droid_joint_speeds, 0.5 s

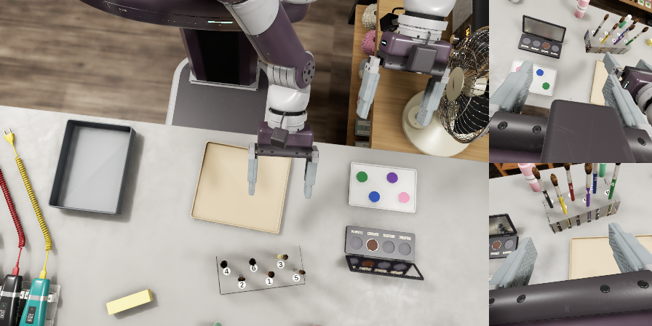R joints -68 39 60 51 89 -47 142, 395 210 156, 81 5 -59, 7 -100 1, 94. L joints 81 9 38 133 -84 -53 7, 268 376 275, 79 -4 -61, 3 -99 11, 94. Torso joints 820. Camera 521 159 913, -21 -3 -98, -12 99 0

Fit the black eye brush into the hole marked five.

done
